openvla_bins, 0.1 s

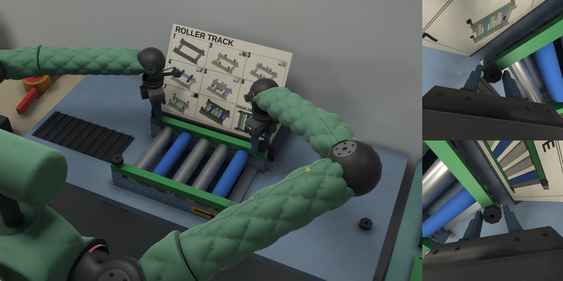R 157 12 1729, 1 72 69, 74 -47 48, 44. L -183 -95 1846, 1 72 69, 30 66 -69, 44. Base. Camera 1322, -1 -72 -69

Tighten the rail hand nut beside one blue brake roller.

128 128 128 128 103 103 116 128 128 128 128 102 103 103 128 128 128
